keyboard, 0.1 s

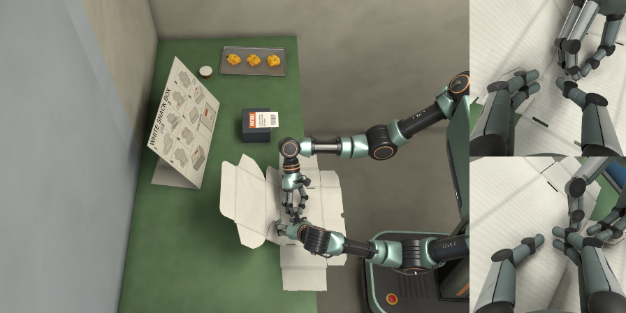R 132 1565 793, 11 69 -71, -74 -42 -52, 12, tips 0 -14 143, 12 15 146, -12 15 147. L 92 1543 740, -32 73 60, 92 10 38, 25, tips 0 22 145, 12 -21 147, -12 -20 147. Base. Camera 2368, -5 83 55, 100 6 0

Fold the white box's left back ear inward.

R> z26 L> d12 r9 s1 i1 q1 j1
